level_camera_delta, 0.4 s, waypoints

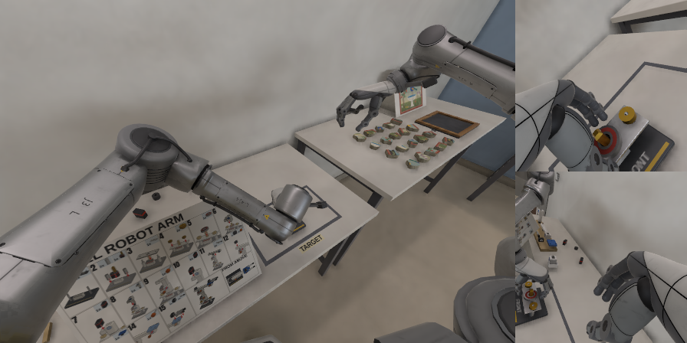R 306 285 556, -23 96 -14, -93 -18 31, 38, tips 14 23 134, 25 78 135, 7 77 136, -11 43 72. L 98 564 415, 6 100 4, 17 3 -98, 59, tips 12 -9 134, 26 -84 136, 6 -85 136, -11 -44 66. Base. Camera 636, 0 66 75, 100 0 0

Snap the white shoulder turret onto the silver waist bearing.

R500500500500500500499t500500500m500501500r500500499 L501488500500501500497t501495500i500498500m500498500r500501504 B500500500
